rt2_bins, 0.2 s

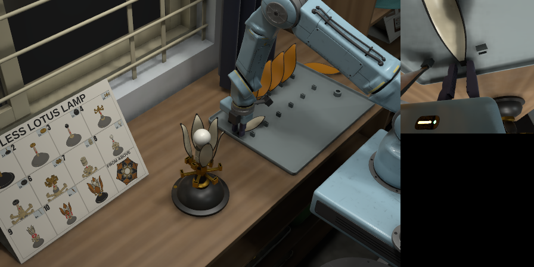R 539 44 21, 0 0 -100, -100 7 0, 19. Base. Camera -202 1042 1139, 50 -55 -67, -73 -69 2

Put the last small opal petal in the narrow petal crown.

0 128 128 126 128 128 128 188 128 128 128
